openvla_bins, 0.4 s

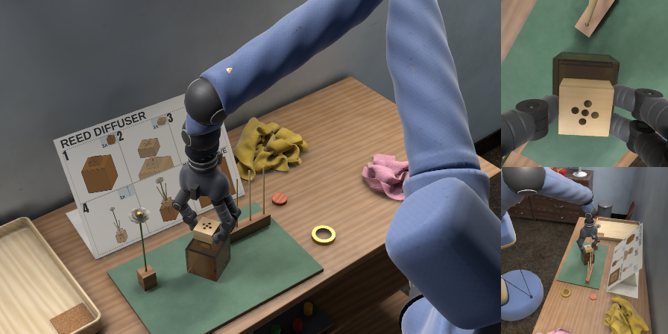R -97 133 1596, 0 77 63, 92 25 -31, 39, tips 0 -31 175, 15 31 177, -15 31 177. Base. Camera 1263, 0 -77 -64

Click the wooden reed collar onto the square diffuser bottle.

127 134 133 128 128 128 42 128 128 128 128 128 128 128 128 128 128 128 128
